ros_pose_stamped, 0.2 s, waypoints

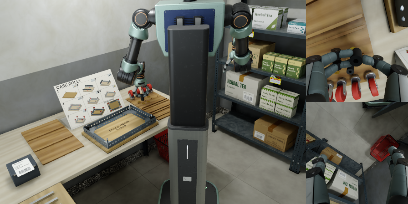R 513 -300 222, 0 0 -100, 0 100 0, 126, tips 0 -75 146, 12 74 147, -12 74 147. L 361 351 75, 1 0 -100, -41 91 0, 15, tips 0 16 129, 12 -15 131, -12 -16 130. Base. Camera -1275 -48 895, 87 17 -46, 16 -99 -6
right_pose: {position: {x: 0.5135, y: -0.3000, z: 0.2215}, orientation: {x: 0.000, y: -1.000, z: 0.000, w: 0.001}}
right_gripper: {position: 0.1261}
right_thumb: {thumb_x: 0.0000, thumb_y: -0.0749, thumb_z: 0.1456}
right_index: {index_x: 0.0115, index_y: 0.0737, index_z: 0.1467}
right_middle: {middle_x: -0.0115, middle_y: 0.0737, middle_z: 0.1467}
left_pose: {position: {x: 0.3612, y: 0.3505, z: 0.0748}, orientation: {x: -0.210, y: 0.978, z: 0.001, w: 0.003}}
left_gripper: {position: 0.0148}
left_thumb: {thumb_x: 0.0000, thumb_y: 0.0165, thumb_z: 0.1287}
left_index: {index_x: 0.0115, index_y: -0.0154, index_z: 0.1306}
left_middle: {middle_x: -0.0115, middle_y: -0.0156, middle_z: 0.1304}
base: {forward: 0.0000, left: 0.0000, turn_left: 0.000}

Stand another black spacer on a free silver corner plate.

right_pose: {position: {x: 0.5141, y: -0.2999, z: 0.2213}, orientation: {x: 0.000, y: -1.000, z: 0.000, w: 0.001}}
right_index: {index_x: 0.0115, index_y: 0.0736, index_z: 0.1468}
right_middle: {middle_x: -0.0115, middle_y: 0.0736, middle_z: 0.1468}
left_pose: {position: {x: 0.2817, y: 0.4054, z: 0.1017}, orientation: {x: -0.160, y: 0.987, z: 0.002, w: 0.000}}
left_gripper: {position: 0.0003}
left_thumb: {thumb_x: 0.0000, thumb_y: 0.0142, thumb_z: 0.1281}
left_index: {index_x: 0.0115, index_y: -0.0116, index_z: 0.1287}
left_middle: {middle_x: -0.0115, middle_y: -0.0128, middle_z: 0.1292}
base: {forward: -0.0001, left: -0.0008, turn_left: 0.000}
